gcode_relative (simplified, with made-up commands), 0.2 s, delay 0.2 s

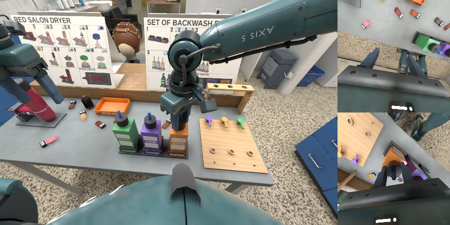R 364 -5 160, -1 -1 -100, -75 66 0, 35. L 331 351 257, 1 0 -100, 6 -100 0, 76. Base. Head 5 46. Camera 109 7 464, 69 6 -72, 9 -100 0

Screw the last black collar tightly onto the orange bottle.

T1 G91 G1 X0.6 Y-0.2 Z0.0 A0.3 B0.0 C-25.3 S20.2
